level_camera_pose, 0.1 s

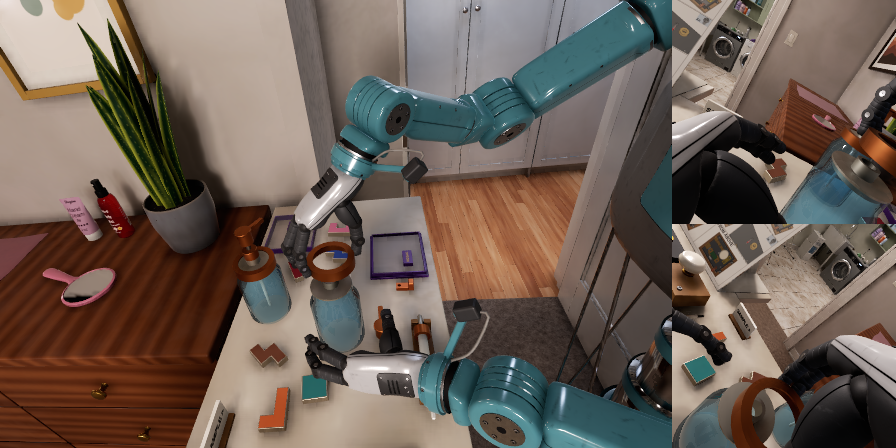R -58 355 402, 0 100 0, -94 0 -34, 66, tips 15 8 124, 24 89 125, 6 89 125. L -42 432 325, -34 31 89, 93 0 36, 96, tips 15 12 123, 24 -106 124, 6 -106 125. Camera 521, -9 59 80, 99 14 0
R485589350500600500406500466066t500500500i500500500m500500500 L490608331466531589593500536096t500500500i500500500m500500500

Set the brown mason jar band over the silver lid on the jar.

R484591346500600500406500465051t501516499i499491500m500491499 Li500501501
